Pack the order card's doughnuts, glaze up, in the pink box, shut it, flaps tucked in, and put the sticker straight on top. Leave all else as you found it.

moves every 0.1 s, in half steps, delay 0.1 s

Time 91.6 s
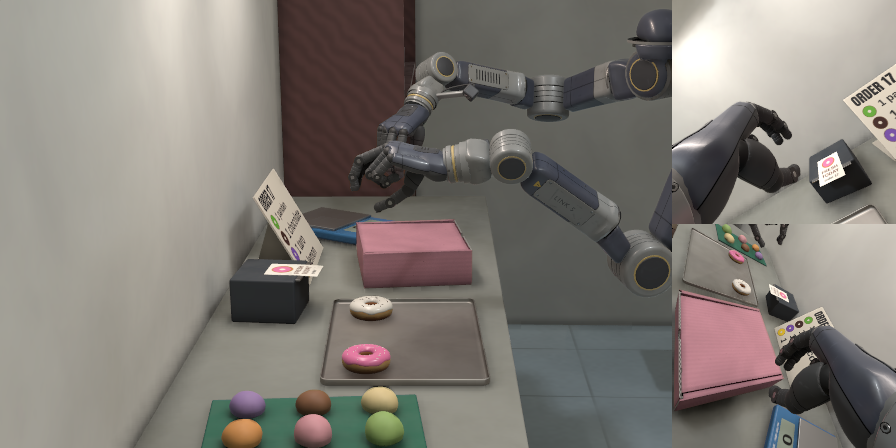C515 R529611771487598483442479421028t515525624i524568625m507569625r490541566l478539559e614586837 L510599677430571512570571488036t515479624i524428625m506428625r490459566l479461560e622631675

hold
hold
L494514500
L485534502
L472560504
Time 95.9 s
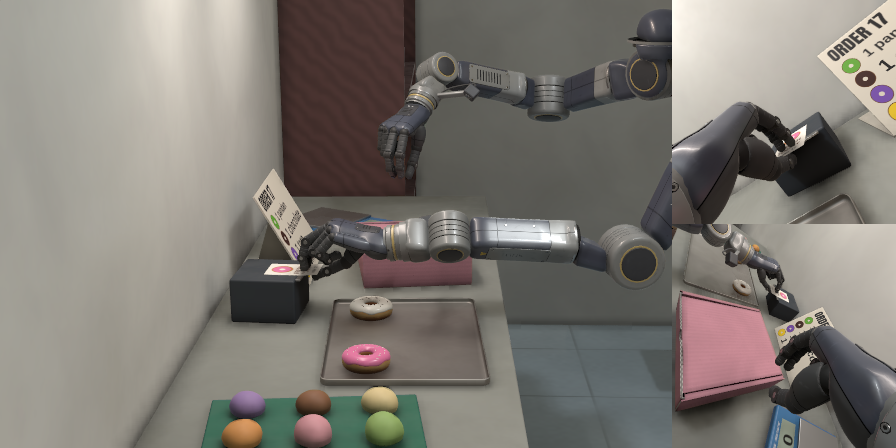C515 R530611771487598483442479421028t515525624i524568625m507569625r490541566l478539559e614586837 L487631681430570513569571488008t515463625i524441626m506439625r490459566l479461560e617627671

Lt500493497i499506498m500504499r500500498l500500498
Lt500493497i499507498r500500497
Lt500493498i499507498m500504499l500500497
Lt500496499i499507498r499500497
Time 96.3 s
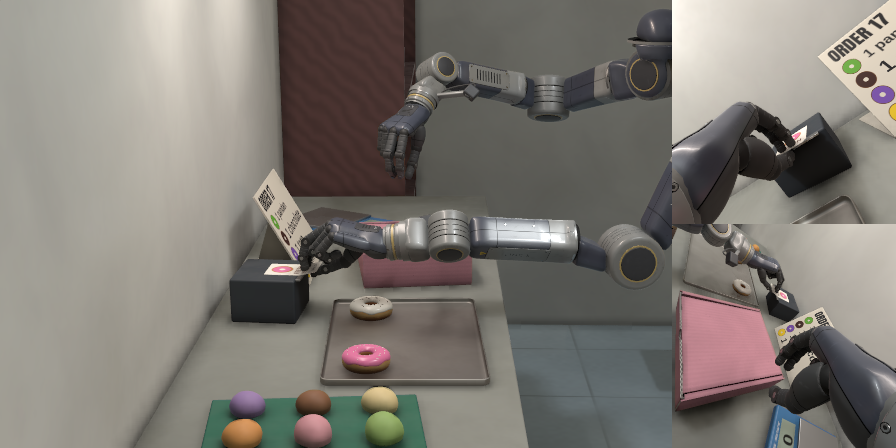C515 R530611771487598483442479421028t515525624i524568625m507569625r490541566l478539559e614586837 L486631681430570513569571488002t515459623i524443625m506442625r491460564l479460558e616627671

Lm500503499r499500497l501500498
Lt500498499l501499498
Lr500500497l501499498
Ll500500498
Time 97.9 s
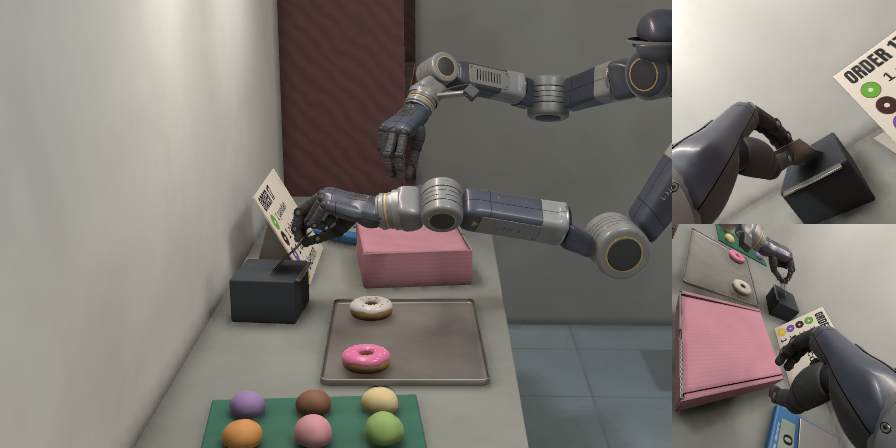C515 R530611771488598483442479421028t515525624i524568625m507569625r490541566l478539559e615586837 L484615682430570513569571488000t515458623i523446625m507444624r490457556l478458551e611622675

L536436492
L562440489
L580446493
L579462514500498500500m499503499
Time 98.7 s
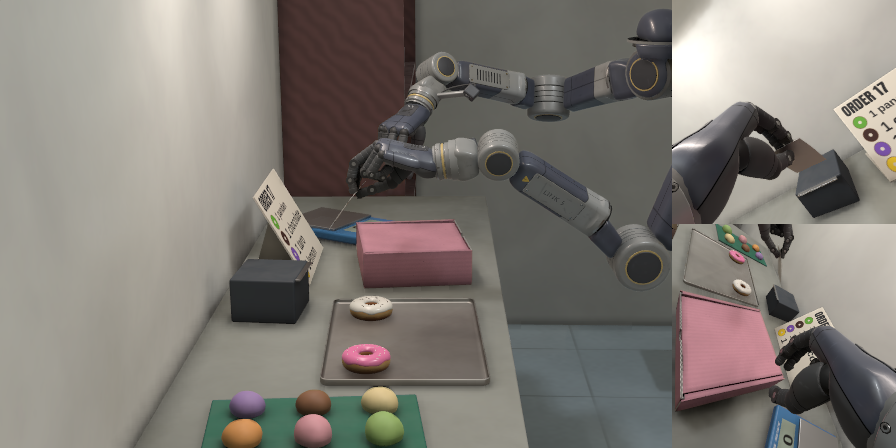C515 R530611771488598483442479421028t515525624i524568625m507569625r490541566l478539559e614586837 L509601693428569508569572492000t515458623i523446625m506445624r490457556l478458551e625631683

L554518598501492502500t500497499
L553518595501490502500
L553518595499490502500
L553518593499490502500
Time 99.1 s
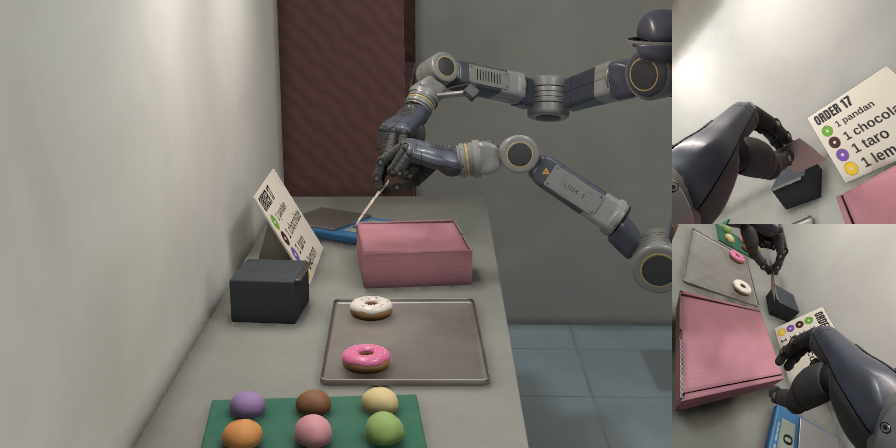C515 R530611771488598483442479421028t515525624i524568625m507569625r490541566l478539559e614586837 L521605715427568504568573497000t515458623i523446625m506445624r490457556l478458551e636635691

L553518593499490502500
L550516590499490502500
L547514581501492502500
L535510559501494502500
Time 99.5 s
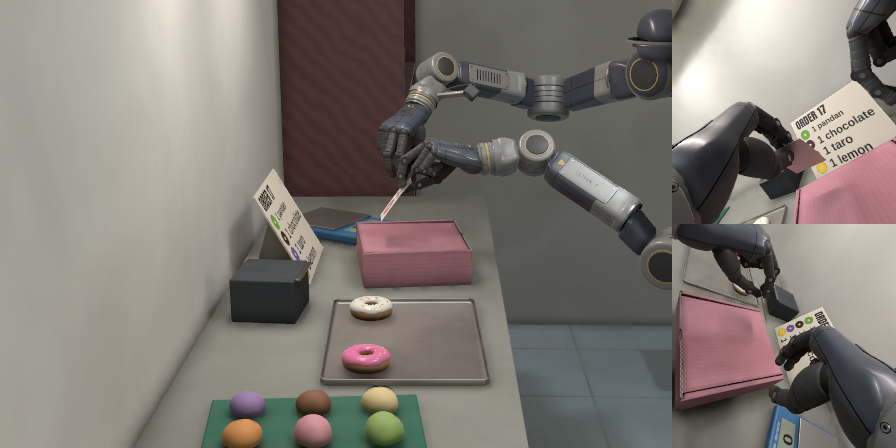C515 R530611771488598483442479421028t515525624i524568625m507569625r490541566l478539559e614586837 L532609735426567499567574501000t515458623i523446625m506445624r490457556l478458551e642635696

L521506535
L510502516500498500500m500503498
hold
hold
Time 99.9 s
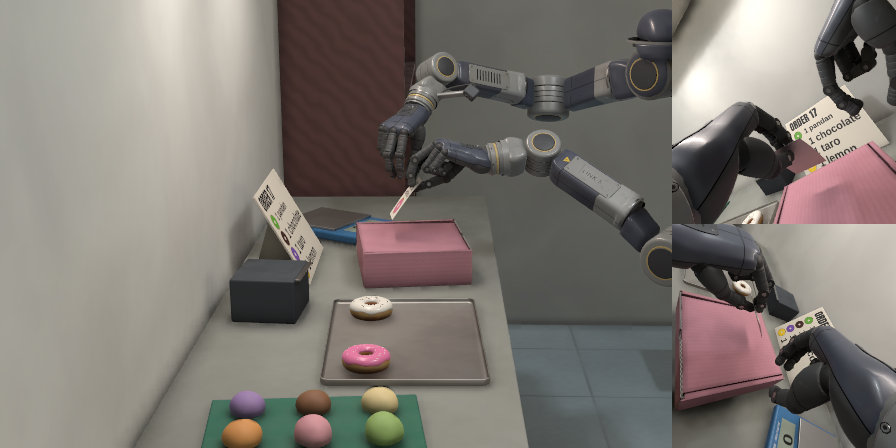C515 R530611771488598483442479421028t515525624i524568625m507569625r490541566l478539559e614586837 L534610740425566497566575503000t515458623i523446625m506446623r490457556l478458551e643635698

hold
R500504487502496499500 L501506496502500501500
R495510474505492497500 L501518496505500504500
R491516455508486494500e460482473 L499530496507500504500
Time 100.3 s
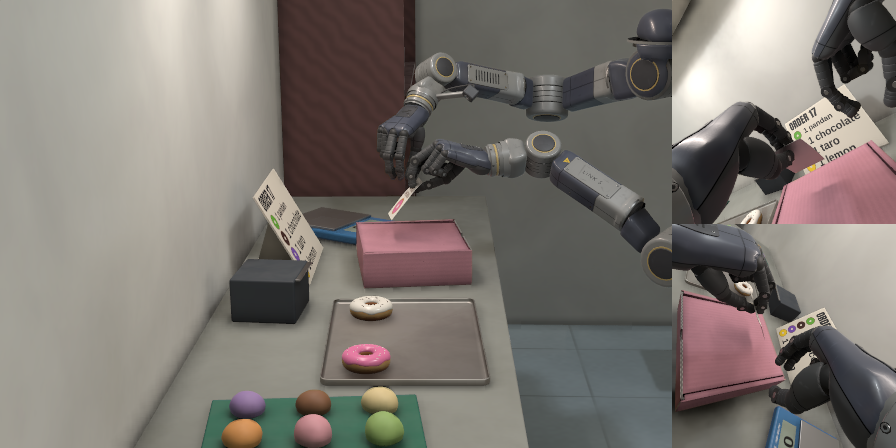C515 R529612769489598484444481419028t515525624i524568625m507569625r490541566l478539559e612586836 L534612740425566498566575504000t515458623i523446625m506446623r490457556l478458551e644635697

R485522439512480493500 L499538496507500504500
R484526430514476494500 L501538496505500504500
R484528428514476494500 L505534497
R485528431512478493500 L509530498
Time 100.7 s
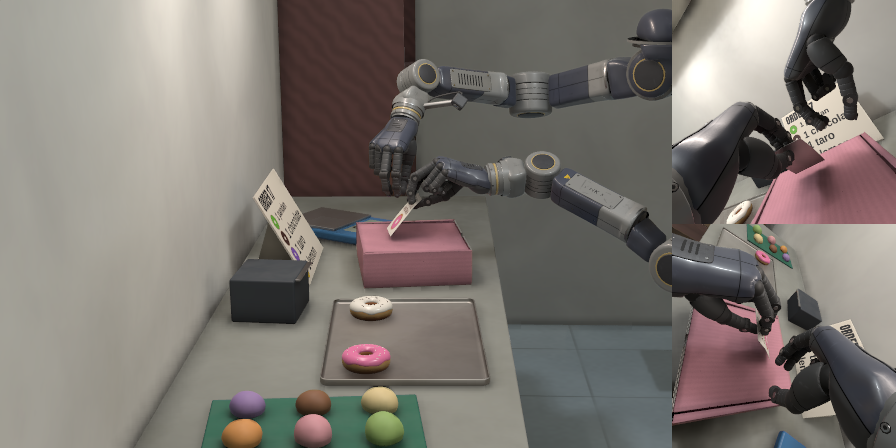C515 R525618755496600493458492410028t515525624i524568625m507569625r490541566l478539559e599582824 L534620739423564500564577507000t515458623i523446625m506446623r490457556l478458551e646637693

R489528434512480495500 L511528499
R494530444509484497500e464490445 L513526500
R499532454507490498500 L515524500
R504530466 L513518500
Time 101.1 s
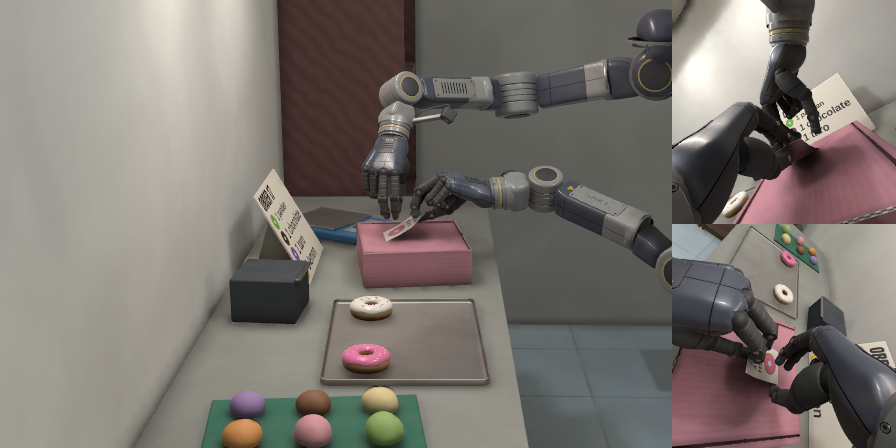C515 R523625743500600500469500405028t515525624i524568625m507569625r490541566l478539559e591581812 L536626739423564500564577507000t515458623i523446625m506446623r490457556l478458551e649638690

R510530474 L509510498
R508528486 L504504499
R504522493
R503516497
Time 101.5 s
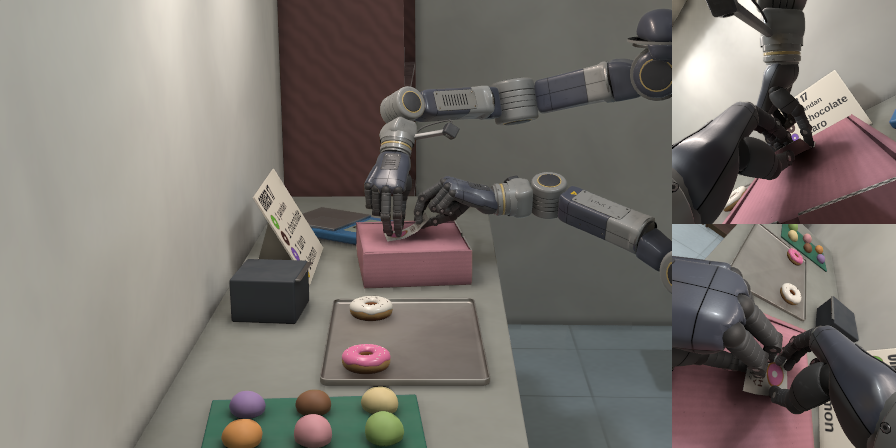C515 R524631739500600500469500405028t515525624i524568625m507569625r490541566l478539559e591584811 L537628739423564500564577507000t515458623i523446625m506446623r490457556l478458551e649638690

R502510499
hold
hold
R502510501t501500500i500501500m499501501 Lt500498500i500501500m500501500
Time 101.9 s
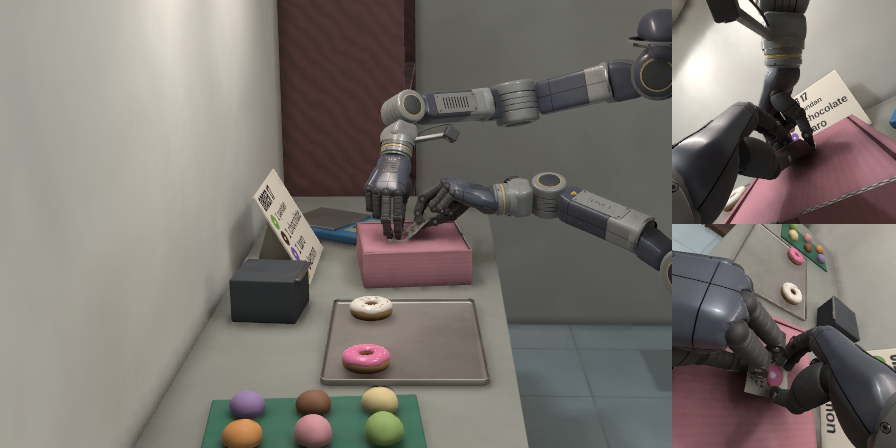C515 R524631739500600500469500405027t514525624i524567625m507568625r490541566l478539559e591584810 L537627739423564500564577507000t515459623i523446625m506446623r490457556l478458551e649638690

Rt502500500 Lt500501500i500501500m500501500
Lt500502500i500498500m500498500
Rt502501500i500502501 Lt500503500i500497500m500497500
R502510501 Lt500504500i500495500m500495500
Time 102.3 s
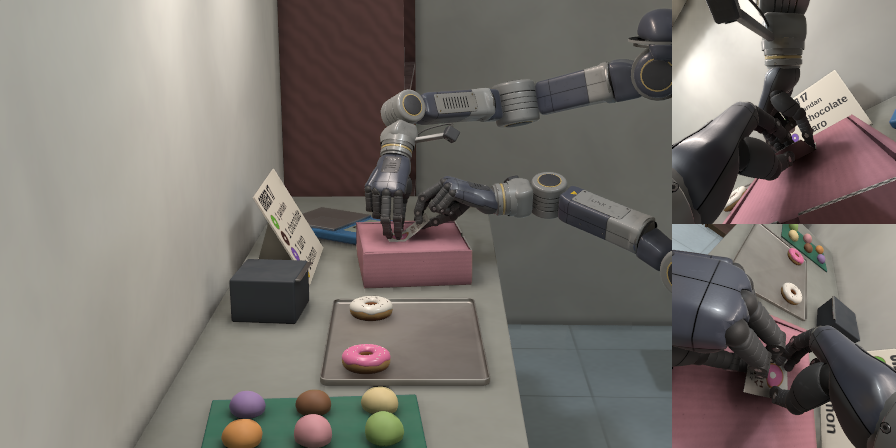C515 R524631739500600500470500405028t514525624i524567625m506568625r490541566l478539559e591584810 L537627739423564500564577507001t515460623i523445625m506444623r490457556l478458551e649638690

Lt500507500i500493500m500494500r500501502l500501501
Lt500509500i500494500m500495501r500504504l501502505
Rt503501501i500503501 Lt500509501r500501505l500501503
Rm501502502 Lt501507501m500498502r500503505l501501506
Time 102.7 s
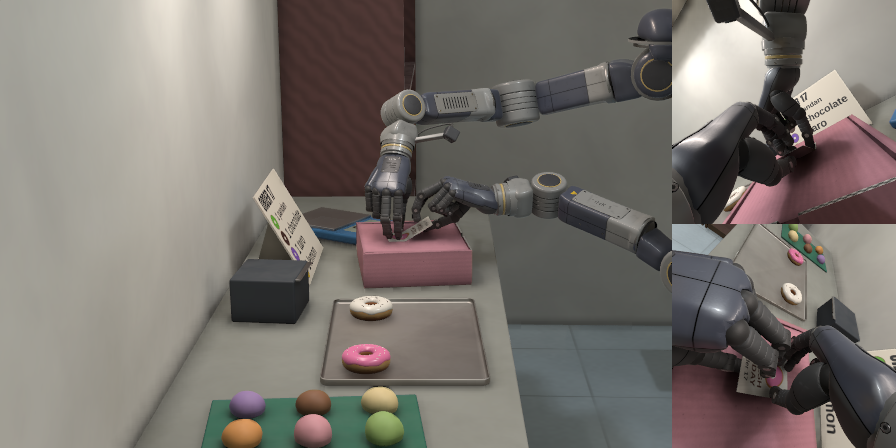C515 R524631739500600500470500405027t514525624i523567625m506568625r490541566l478539559e591585810 L537627739423564500564577507016t515469624i523438625m506438624r490459559l478460554e649638690

Lr500500506l501501504
Rt503501500 Li500499501
Ll500500502
Ri501502500 Lt501500500r500500502l500500501
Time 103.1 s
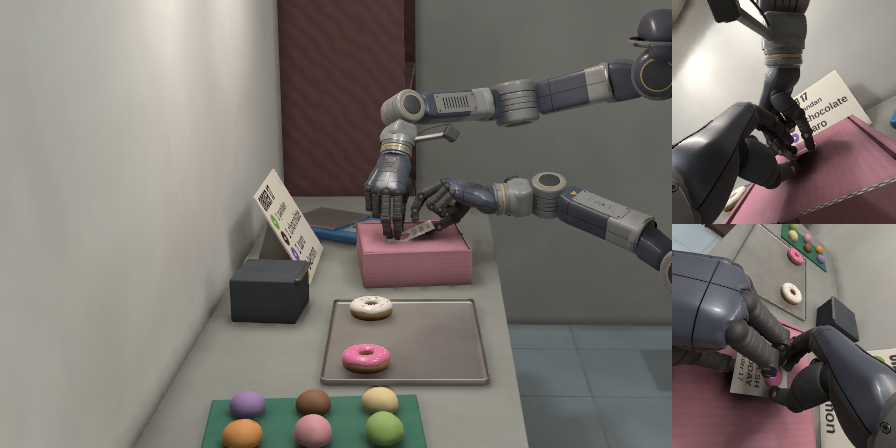C515 R524631739500600500469500405028t515525625i523568626m507567625r490541566l478539559e591584810 L537627739423564500564577507021t515473624i523437626m506437625r490460565l479461559e649638690

Rm500503501 L504498499t501499500
L511498499t501498500
R504512499 L523496499t501498500
Rt502501499 L535492494502502501500t500498500
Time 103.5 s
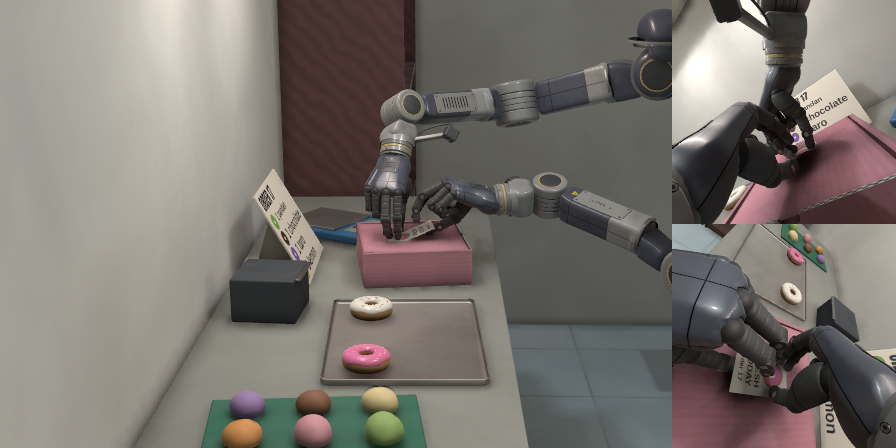C515 R524631739500600500470500405027t517526625i524569625m507568625r490541566l478539559e591584810 L539627739423564500564577507020t516472625i523437626m506437625r490460566l479461559e650639689

Rm500503501 L540488485502506501500t500498500
Rt498499500i500502500m500503501 L538482465501512498500
R502510501t498499500 L532476443499520498500
R504502501t498499500 L522474427497522495500t499507500i500492500m500492500
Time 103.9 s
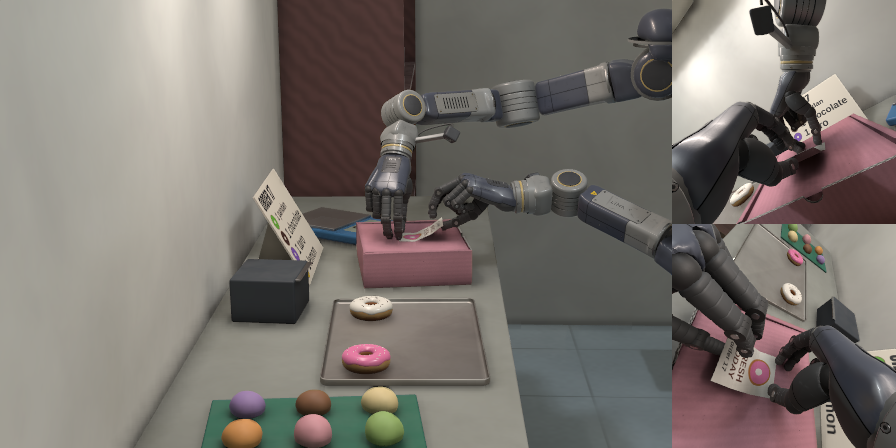C515 R525631739500600499469499405027t517526624i524569625m506568625r490541566l478539559e591585810 L547624732424565508565576501018t516470625i523437626m506437625r490460566l479461559e657640679

R506494502t498499500i499501500 L516470427496522493500t499516500i500484500m500483500
R512486502m500502501 L512468433495520488500t499523500i500477500m500476500
R521484500i500499500 L510466438494520484500t500525500i500476500m500475500
R527488502i500498500m500498499 L510466445492520479500
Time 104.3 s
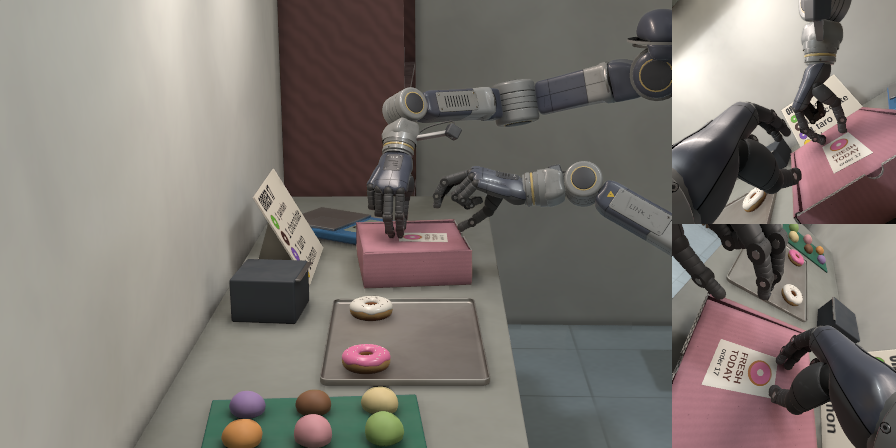C515 R526630739500600500469500405030t516526624i523570625m506571626r490541566l478539559e592584811 L549618719431570515570571490054t515487625i523418626m506418626r490460566l479461559e662641674

R527500502 L510464447488522478500i500492499
R523512501e509504513 L510464445488522478500
R515516500 L511464443489522476500e418486548
R506514500 L509466442489522476500
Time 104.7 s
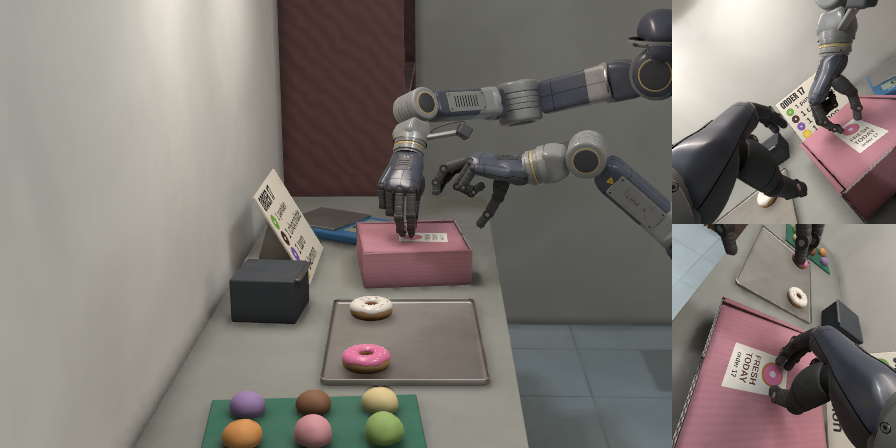C515 R531631739500600500469500405028t515525624i524568625m506569625r490541566l478539559e594585816 L552610705448583519578555471080t515501625i523406625m506405626r490460566l479461559e649639683

R504504499 L510466447489522476500
R506498500 L510468447490520478500
R511488499t500502500i500499500m500499500 L508476459493516483500
R518480501t500506499i500497499m500497499r500500498l501500498 L506486473493510488500
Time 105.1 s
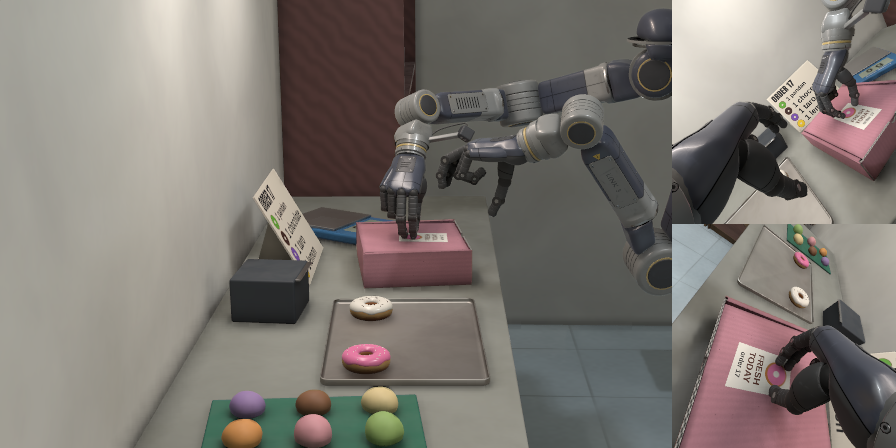C515 R532631739500600500469500405027t515526624i523568625m506568625r490541566l478539559e595585816 L554604694464591519580541456080t515501625i523406625m506405626r490460566l479461559e628632687

R527486502t499500500i500501500m500500501r500499500l501500500 L506492487496504493500
R531498501i500501500m500501500
R525510499t500496501r500500501 L502500501
R515516498l500500501
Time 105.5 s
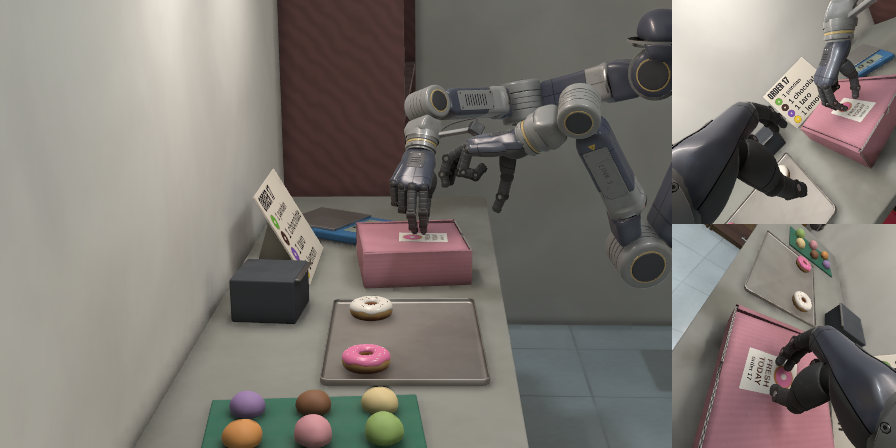C515 R537629740500600500469500405026t515527624i523568625m506568625r490540566l479539559e596585819 L554603692468593518581537454080t515501625i523406625m506405626r490460566l479461559e624630687

R506516500
R504508501
R504496501m500500501
R504486501t500496500i500506501m500505501e496486501
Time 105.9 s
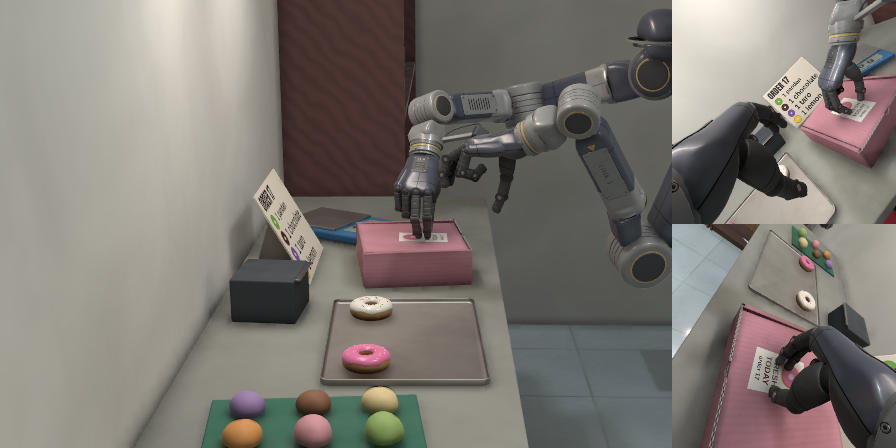C515 R538632740500600500469500405028t515525624i523568625m506568625r490540566l479539560e598587820 L554603692468593518581537454080t515501625i523406625m506405626r490460566l479461559e625630687

R502468507498502501500t500487500i500514501m500514501
R506456516497508503500t500479500i500521500m500521500
R514456538493516504500t500478500i500521500m500521500
R518460558489522507500
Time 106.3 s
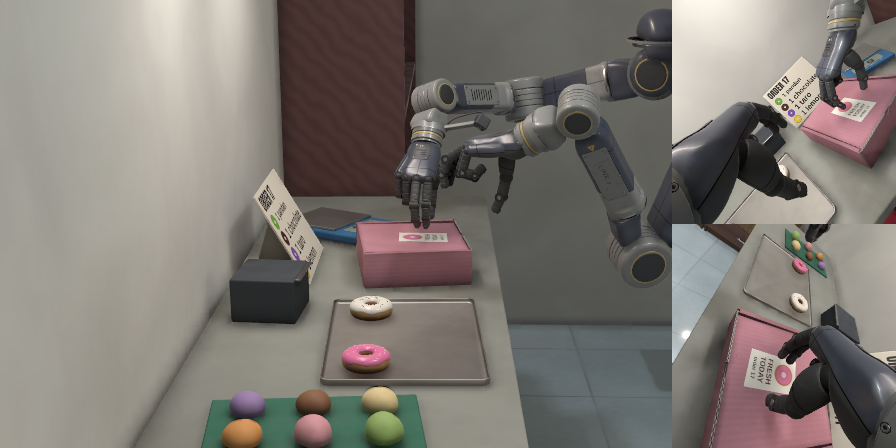C515 R539624744498600497463497407066t515507625i524588626m506588626r490540566l479539560e601584825 L554603692468593518581537454080t515501625i523406625m506405626r490460566l479461559e625630687

R521464569487526509500e562506563
R522466573486528510500e573504564
R522466573486528510500
R524466574486528510500
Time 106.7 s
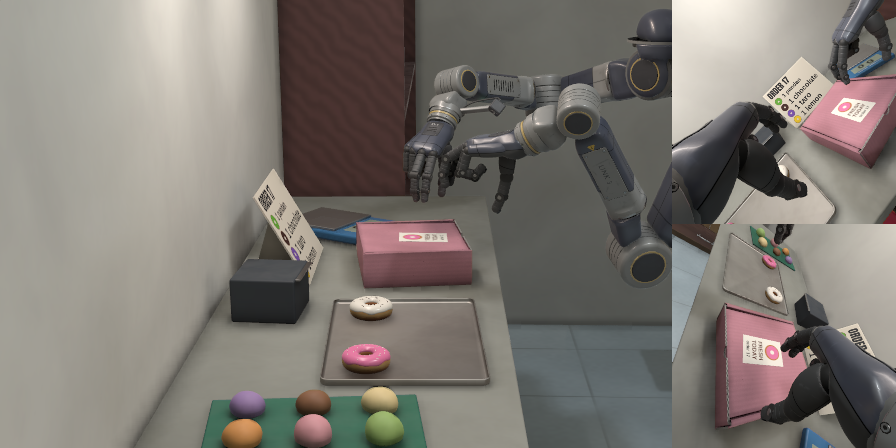C515 R543616760489599488446484418080t515499625i524594626m506594626r490540566l479539560e617586839 L554603692468593518581537454080t515501625i523406625m506405626r490460566l479461559e624630687

R524466574486528510500
R522466573487528509500
R522466572487528509500e580514526
R523466570486528510500e580512520
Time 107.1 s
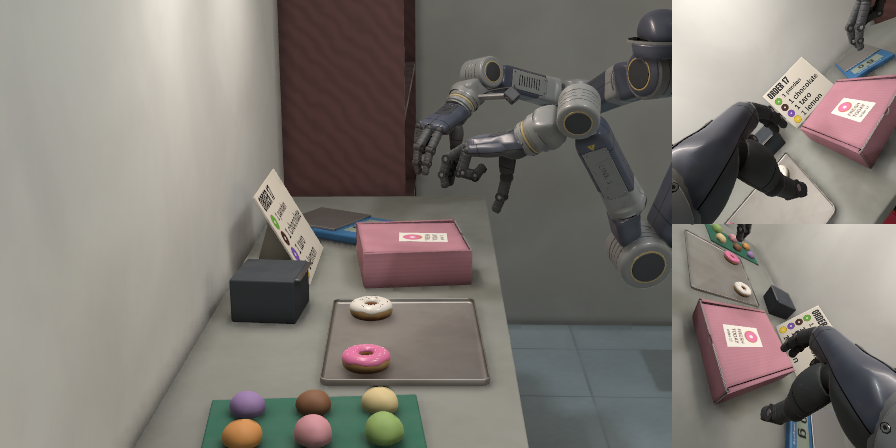C515 R547609776478596481431471433080t515499625i524594626m506594626r490540566l479539560e636591847 L554603692468593518581537454080t515501625i523406625m506405626r490460566l479461559e624630687

R521470563489526509500
R516476551492520506500
R512484531494512505500
R506492514498506501500
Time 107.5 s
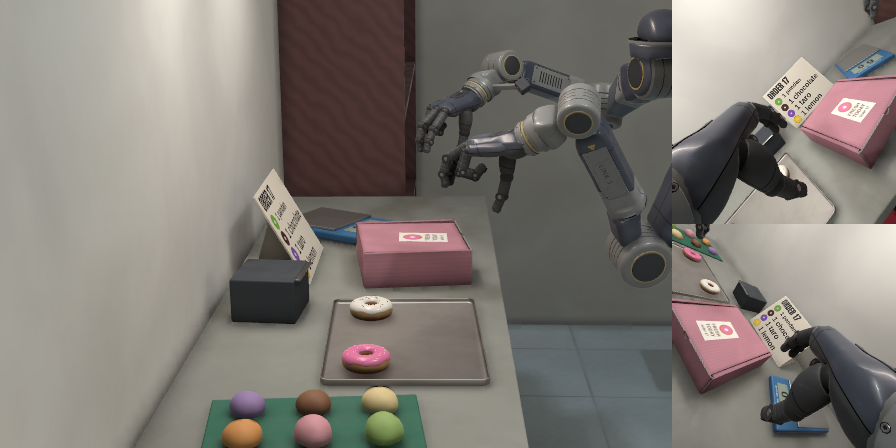C515 R550604787470593479424463446080t515499625i524594626m506594626r490540566l479539560e647593848 L554603693468593518581537454080t515501625i523406625m506405626r490460566l479461559e624630687

hold
hold
hold
R498504480501504498500t500508500i500494500m500492500 L492504506507502498500t500494500i500509500m500508500
R491510462504508495500t500511500i500490500m500489500 L481514515514502496500t500490500i500512500m500512500
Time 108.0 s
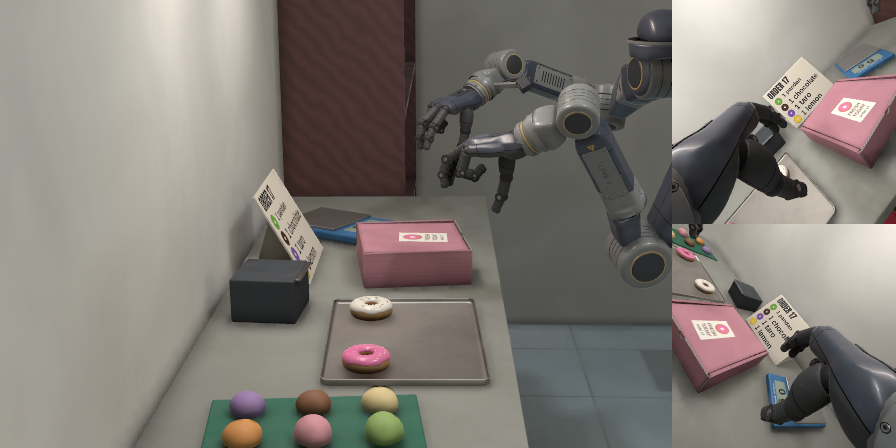C515 R551603788470593479423463448080t515499625i524594626m506594626r490540566l479539560e649594848 L554603692468593518581537454080t515501625i523406625m506405626r490460566l479461559e624630687

R482520434506514487500t500511500i500490500m500488500 L465526525521502492500t500490500i500512500m500512500
R477526411507520483500t500504500i500491500m500495500 L452534536529502488500t500491500i500512500m500512500
R474530400508522481500t500503500i500497500m500496500e383468471 L444540541533504487500t500491500i500505500m500505500
R473530398508524481500t500503500i500497500e375472452 L442542545535504488500t500491500i500505500m500505500
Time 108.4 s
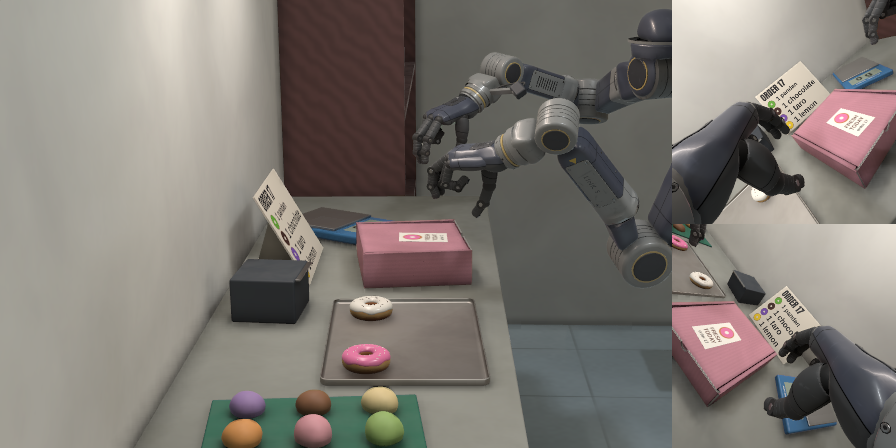C515 R546608772477596486414474456057t515510625i523582626m506582626r490540566l479539560e628588845 L545609700476590536583539459054t515489625i523422625m506420626r490460566l479461559e625630689

R473530398508526481500e372476432 L443542543535502488500t500501500i500501500
R473530398508524481500i500497499m500498499l500500499e378482413 L445542542535502490500t500498499i500505500m500506499r500500498l500500499
R474532400508522481500t500506499i500495499m500496499r500500497l500500497e392486402 L456546535528502492500t500501500i501500500m500501500r499500500l500500501
R476536407507522483500t500501500i500500499m500500499r499500500l500499500e411488402 L467550526521502494500t500494499i500502500m500502499r500500499l501500500
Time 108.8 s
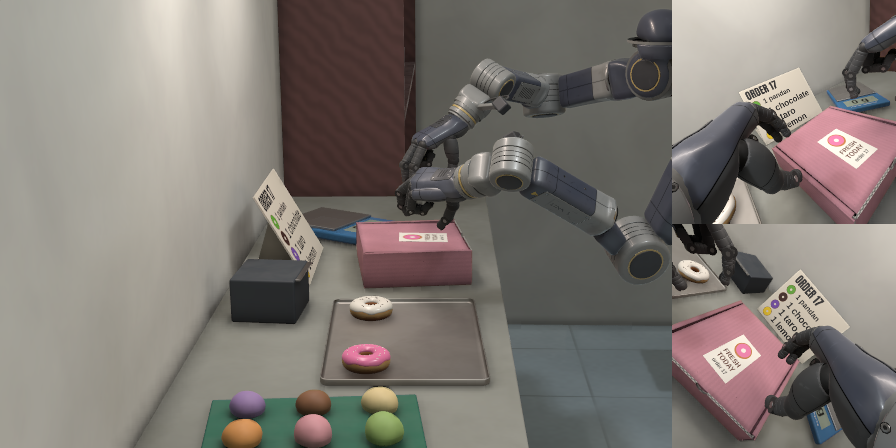C515 R541615754489599494405488470053t515512625i523580626m506580626r490540566l479539560e608584833 L534618710484581556585540466047t515486625i523425625m506424626r490460566l479461559e624629690

R485544431505516489500i500502500m500501500r500500501l500500501e443500424 L483548514t500497500i500499500m500500501r500500501l500500501
R494550458504508495500 L497542503504500499500t500497500i500502500m500502500
R499548483501504498500 L504528501t500494499i500504499m500504499r500500498l500500498
R501542496 L504516501t500499500i501500500m500500499r499500500l501500500
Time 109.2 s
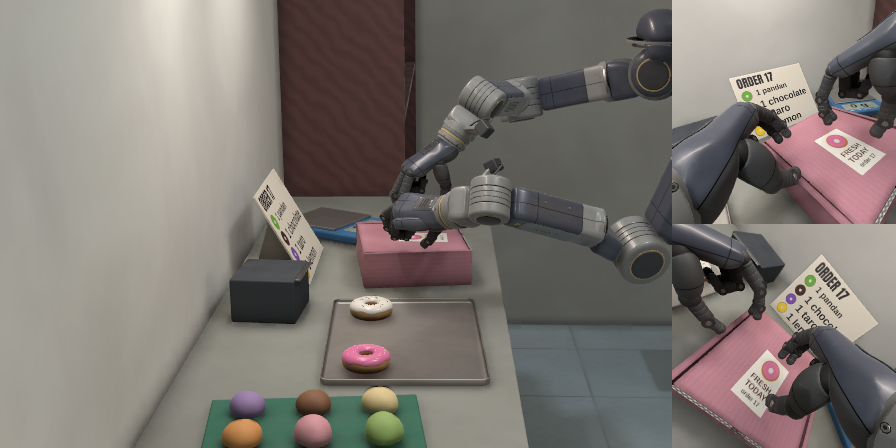C515 R537625738498600500402498481051t515514625i523580625m506580625r490540566l479539560e595584817 L529628714488576564586540469041t515482624i524426625m506426626r490460566l479461560e625630691

R500530500 Li500499500m500499500
R500518500 Lr500500501l500500501
R500508500500498500500 Lt498503501
R502502501500496500500 Lt497503501
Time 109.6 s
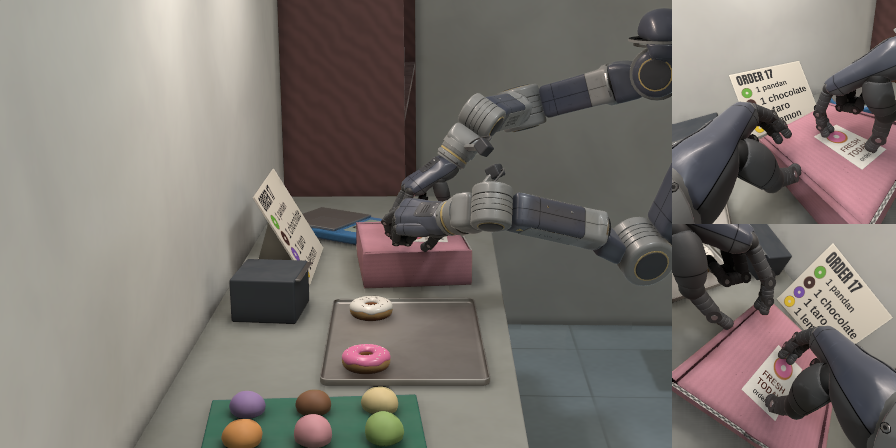C515 R537632738498600499402498482051t515513625i523580625m506580625r490540566l479539560e595588816 L530629713488575565586540470038t517479624i524426625m506426625r490460566l479461559e626630690

R501502502500494500500m500501501
R502502501500490500500 Lt496504500
R500502500500488500500 Lt496504500
R500502500500490500500t499500500 Lt495504500
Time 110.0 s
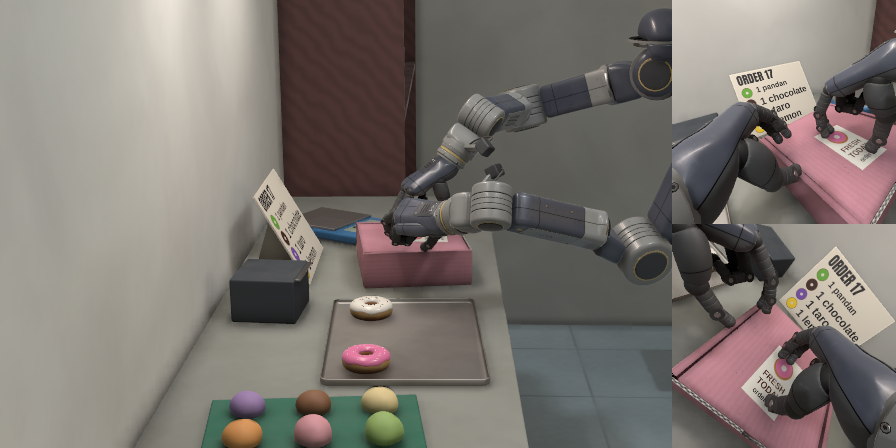C515 R537632738498600499403498476051t516513625i523581625m506579625r490540566l479539560e596588817 L530629713488575565586540470038t517479624i524426625m506426625r490460566l479461559e626630690

R501502502501492498500m501502500 Lt495505501
R502502501501492498500e502496507
Rm501503501e501496504
R502502501 Lt495505500
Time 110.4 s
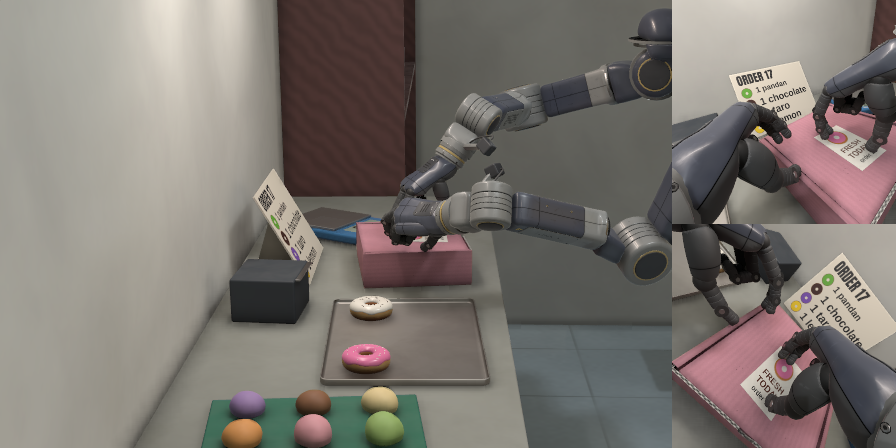C515 R537632738498600499404498471052t515513625i523581625m506579625r490540566l479539560e596588818 L530629713488575565586540470039t516480624i524426625m506426625r490460566l479461559e626630690

R502502501500498500500
Rm500503501
Lt494505500
hold
